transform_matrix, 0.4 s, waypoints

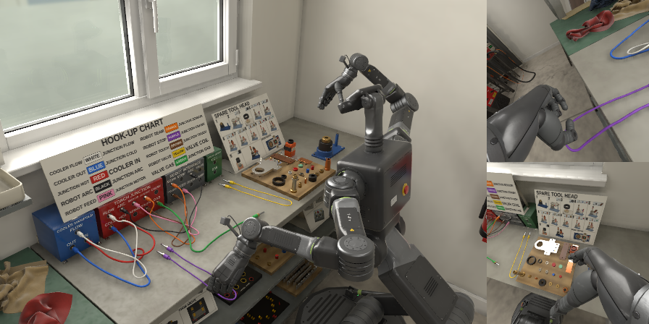R 394 -280 332, -27 55 -79, 94 -3 -34, 96, tips 15 -12 123, 21 106 124, 4 106 125, -13 107 122, -28 104 102. L 221 641 23, 23 1 -97, 6 -100 0, 11, tips 18 -29 107, 18 -65 107, 7 -44 74, -10 -40 65, -22 -39 59. Base. Camera -438 1335 974, 56 -68 -47, -76 -65 2
right matrix: 0.210 0.940 -0.270 0.394 0.834 -0.028 0.551 -0.280 0.510 -0.341 -0.790 0.332; gripper: 0.096; thumb: 0.015 -0.012 0.123; index: 0.021 0.106 0.124; middle: 0.004 0.106 0.125; ring: -0.013 0.107 0.122; little: -0.028 0.104 0.102
left matrix: 0.973 0.057 0.225 0.221 0.055 -0.998 0.014 0.641 0.226 -0.001 -0.974 0.023; gripper: 0.011; thumb: 0.018 -0.029 0.107; index: 0.018 -0.065 0.107; middle: 0.007 -0.044 0.074; ring: -0.010 -0.040 0.065; little: -0.022 -0.039 0.059
base: 0.000 0.000 0.000

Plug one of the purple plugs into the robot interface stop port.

right matrix: 0.210 0.940 -0.269 0.394 0.834 -0.028 0.551 -0.280 0.510 -0.340 -0.790 0.332
left matrix: 0.973 0.040 0.228 0.323 0.039 -0.999 0.009 0.623 0.228 0.000 -0.974 0.075; gripper: 0.010; thumb: 0.018 -0.029 0.106; ring: -0.010 -0.040 0.066; little: -0.021 -0.040 0.059
